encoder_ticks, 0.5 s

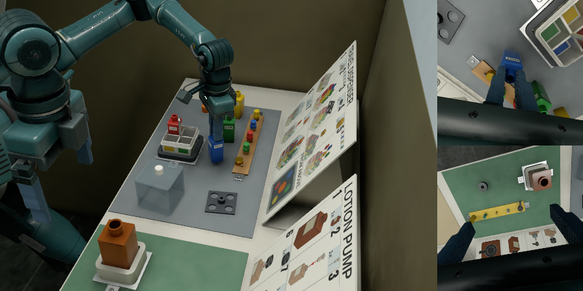R joints 155 37 -121 96 -41 99 -131, 372 -189 318, 0 0 -100, 0 100 0, 110. L joints 120 49 -119 97 -71 83 -104, 476 266 94, 0 0 -100, -56 83 0, 15. Torso joints 261. Base. Camera 681 -582 743, -18 76 -62, 97 23 1
3809,2470,669,3145,1582,3178,558,110,3417,2606,694,3156,1236,2988,868,15,261,0,0,2048

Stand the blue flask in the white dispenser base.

3809,2469,669,3145,1582,3178,558,110,3505,2662,702,3202,1270,3068,1090,8,261,0,0,2048
